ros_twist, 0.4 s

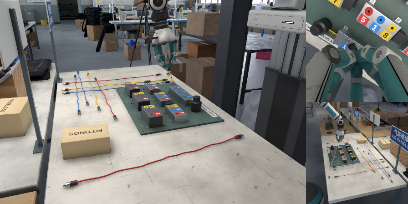R 601 -46 186, -12 20 -97, -42 -90 -13, 2, tips 0 -8 145, 9 -3 145, 7 7 145, -6 7 145, -9 -3 145. Base. Camera 1000 887 437, -31 -87 -39, -94 33 0

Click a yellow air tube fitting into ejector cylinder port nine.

twist: {linear: {x: 0.209, y: -0.081, z: -0.015}, angular: {x: -0.63, y: 0.17, z: -0.43}}
gripper: {position: 0.006}
thumb: {thumb_x: 0.000, thumb_y: 0.000, thumb_z: 0.000}
index: {index_x: 0.000, index_y: 0.000, index_z: 0.000}
middle: {middle_x: 0.000, middle_y: 0.000, middle_z: 0.000}
ring: {ring_x: 0.000, ring_y: 0.000, ring_z: 0.000}
little: {little_x: 0.000, little_y: 0.000, little_z: 0.000}
cmd_vel: {linear: {x: 0.000, y: 0.000}, angular: {z: 0.000}}
